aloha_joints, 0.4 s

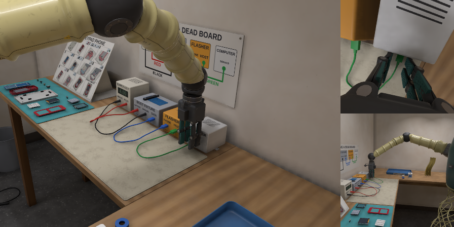R joints 113 39 31 73 126 57 24, 878 -466 847, 1 0 -100, -18 -98 0, 34. Torso joints 643. Camera 73 -952 1371, 74 53 -41, 59 -80 4
[1.969, 0.676, 0.537, 1.266, 2.192, 0.987, 0.419, 0.31, 0.643]

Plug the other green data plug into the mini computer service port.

[2.014, 0.688, 0.526, 1.309, 2.177, 0.991, 0.440, 0.30, 0.643]
